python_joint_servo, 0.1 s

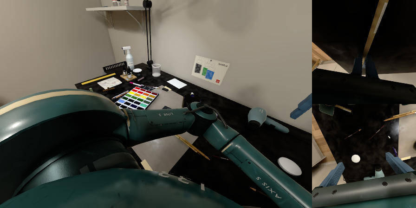R joints 112 29 -87 89 -71 103 -118, 463 -116 286, 0 0 -100, 0 100 0, 110. L joints 73 -16 -97 87 -98 66 161, 229 -241 16, -21 -33 -92, 85 -53 -1, 10. Torso joints 288. Base. Head 46 41. Camera 88 60 474, 52 54 -66, 72 -70 0
right.servo_j([1.949, 0.512, -1.522, 1.548, -1.240, 1.806, -2.058])
right.gripper.move(0.110)
left.servo_j([1.276, -0.286, -1.685, 1.514, -1.718, 1.149, 2.807])
left.gripper.move(0.010)
torso.move(0.288)
base.move(0.000, 0.000, 0.000)
head.move(0.800, 0.722)

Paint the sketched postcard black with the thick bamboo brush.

left.servo_j([1.288, -0.286, -1.673, 1.521, -1.709, 1.160, 2.812])
left.gripper.move(0.000)
